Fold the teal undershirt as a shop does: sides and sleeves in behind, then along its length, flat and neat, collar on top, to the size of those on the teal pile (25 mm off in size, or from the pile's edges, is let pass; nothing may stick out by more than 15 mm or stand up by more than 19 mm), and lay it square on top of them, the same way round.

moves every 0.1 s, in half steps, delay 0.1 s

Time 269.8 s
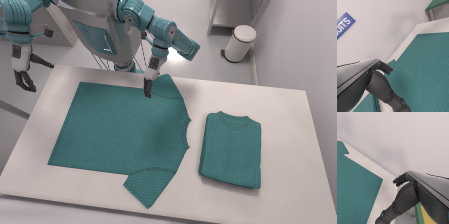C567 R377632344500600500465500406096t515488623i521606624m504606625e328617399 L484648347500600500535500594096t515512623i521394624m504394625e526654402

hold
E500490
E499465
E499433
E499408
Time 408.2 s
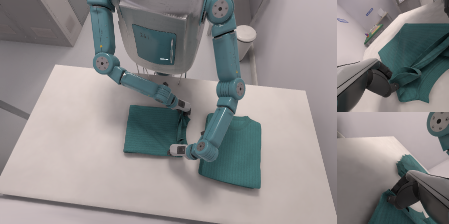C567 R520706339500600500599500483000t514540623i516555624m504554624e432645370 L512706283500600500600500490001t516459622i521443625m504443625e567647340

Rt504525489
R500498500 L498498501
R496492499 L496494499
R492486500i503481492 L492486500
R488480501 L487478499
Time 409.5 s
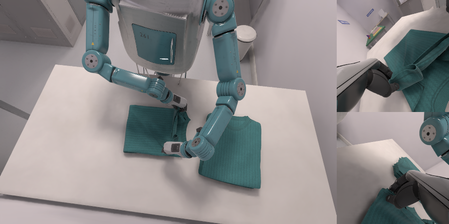C567 R514695339500600500599500483000t517540623i522555625m505554624e423640367 L505694284500600500600500490001t516459622i521443625m504443625e566644338

hold
hold
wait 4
R492492502 L492494500
R484484502 L484486502
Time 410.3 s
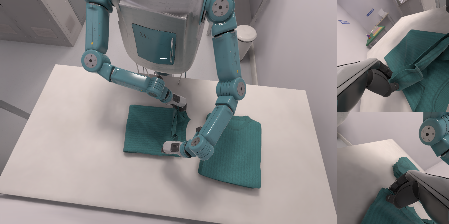C567 R513694339500600500599500483000t517540623i522555625m505554624e422639367 L505694284500600500600500490001t516459622i521443625m504443625e565644337

R475480501 L476482503
R473478501 L473478501500498500500
R470474502 L470474502
R466470504 L466472504
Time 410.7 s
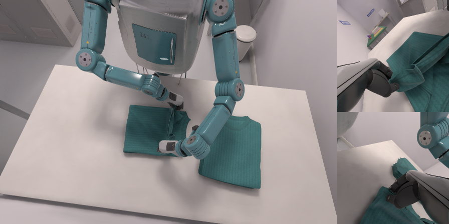C567 R507689340500600499599500483000t517540623i522555625m505554624e416637367 L499689284500600500600500491001t516459622i521443625m504443625e563643336

R459466503 L460470505
R457464504502502499500 L457468504
R454462505 L455464504
R452458505 L451460504
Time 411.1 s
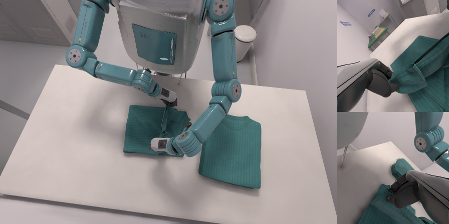C567 R500682341500600500598500482000t517540623i522555625m505554624e410635368 L491683285500600500600500491001t516459622i521443625m504443625e560642334

R450454506 L449460504500498500500
R447454505 L447458505
R445452505 L446456507
R443452506501502502500e449464512 L445454505
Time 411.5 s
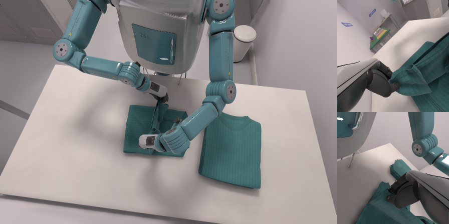C567 R489673342500600500598500482000t517540623i522555625m505554624e399630370 L480674286500600500600500492001t516459622i521443625m504443625e553639332

R443450506 L445452505
R443450506 L445452505
R443450506 L445452505
R443450506 L445452505
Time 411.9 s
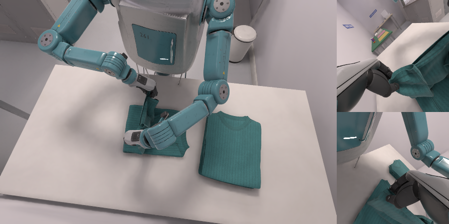C567 R475660344500600500598500481000t517540623i522555625m505554624e386621375 L467663288500600500600500492001t516459622i521443625m504443625e541633328

R443450506 L445454505
R445450505 L447454505
R449454504 L450456506
R451456504 L452456505
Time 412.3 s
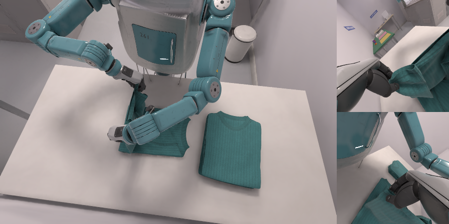C567 R463650345500600500598500481000t517540623i522555625m505554624e378616381 L456653289500600500600500492001t516459622i521443625m504443625e531625327

R453458503 L455460504498498501500
R455460504 L459462503
R460464505 L462464505
R464466504 L464466504
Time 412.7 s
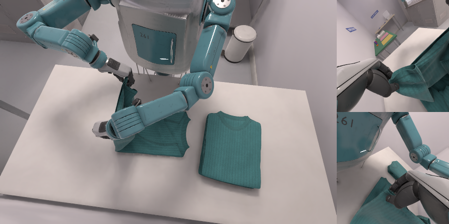C567 R454641346500600500598500481000t517540623i522555625m505554624e373612387 L447645290500600500600500492001t516459622i521443625m504443625e523618327

R468470503 L468472503
R471474502 L474474503e479464500
R476478503 L478478502e487464499
R480482502 L482482501e488472501
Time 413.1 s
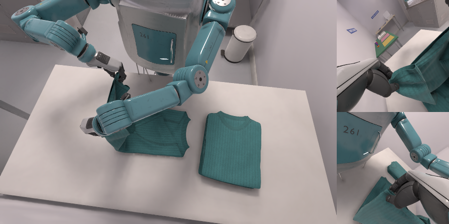C567 R447636347500600500598500482000t517540623i522555625m505554624e370609390 L441639291500600500600500492001t516459622i521443625m504443625e518611327

R488490501 L490490501
hold
L500500500
R502500499
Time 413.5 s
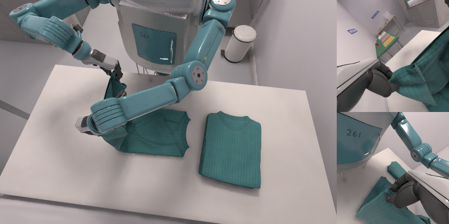C567 R446634347500600500598500481000t517540623i522555625m505554624e369608391 L439638291500600500600500492001t516459622i521443625m504443625e517609328

hold
hold
hold
hold
hold
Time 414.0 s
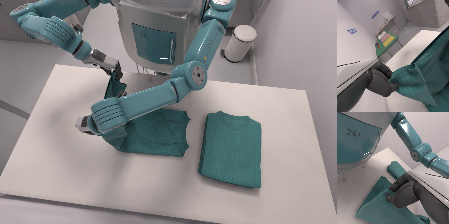C567 R446634347500600500598500481000t517540623i522555625m505554624e369608391 L439638291500600500600500492001t516459622i521443625m504443625e517609328

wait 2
R510502499 L508504500501500502500
R518506497501500502500 L516508498
R526510495501500504500 L522512496501500504500
R530512496501500504500 L524514495502502506500
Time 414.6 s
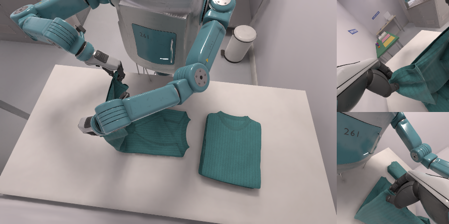C567 R448635347499600500598501481000t517540623i522555625m505554624e370608389 L441639291499600500600501492001t516459622i521443625m504443625e519611327

R536516496499500504500 L530518496500500506500
R540518495499500504500e523496471 L532520495500500508500
R542520494502500506500 L536524494502500508500
R544524494502500506500 L538526495502500508500
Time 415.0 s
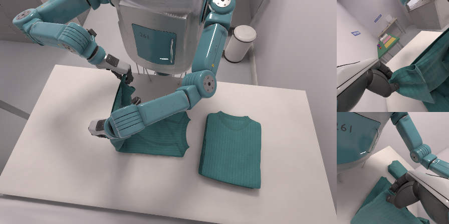C567 R456639346495600501598505481000t517540623i522555625m505554624e375608383 L447643290493600500599507492001t516459622i521443625m504443625e526617326

R548528495500500506500 L540530495500500508500
R548530495500500506500 L542532494501500510500
R550534494500500506500 L543534496501502510500
R550538494502500506500 L545536496501502510500
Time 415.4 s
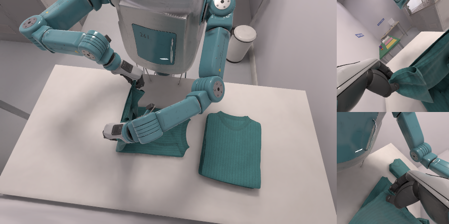C567 R466645344490600502598510482000t517540623i522555625m505554624e382609376 L456650288487599501599513492001t516459622i521443625m504443625e536626326

R551540496502500508500 L544538494501500510500
R551544496500500508500 L545542496503500510500
R551550496500500506500 L545544496501500510500
R549552496500500506500 L545546498501500510500
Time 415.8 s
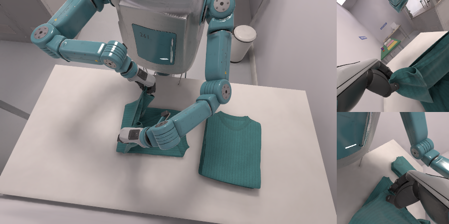C567 R478656343484599503597516482000t517540623i522555625m505554624e395613367 L466659287478598502597522492001t516459622i521443625m504443625e548636329

R549552496500500506500 L545546498501500510500
R549550496502500506500 L543546496501500510500
R547550497502500506500 L543546496501500510500
R545550496499500504500 L543546496502500508500
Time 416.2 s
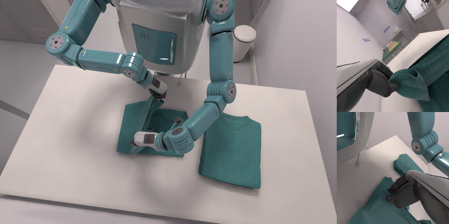C567 R488667342479598504596521482000t517540623i522555625m505554624e406618363 L475669286471596502595529492001t516459622i521443625m504443625e556643334

R545548496499500504500e547516489 L541544497502500506500
R543546496e547514491 L538544495499500504500
R539544497499500504500 L536542496499500504500
R535542498 L532540497502500506500
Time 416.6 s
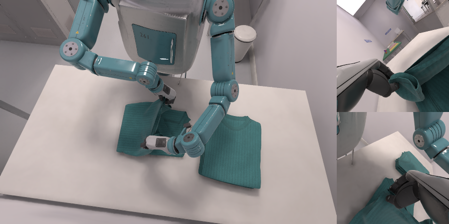C567 R497677341476597504595524482000t517540623i522555625m505554624e416622361 L484678286467594502594533492001t516459622i521443625m504443625e560646338

R533540499501500502500 L530536498
R530536498501500502500 L529534498501500504500
R528534496e535526505 L527530499
R524528497499500502500e532532510 L522528498499500502500
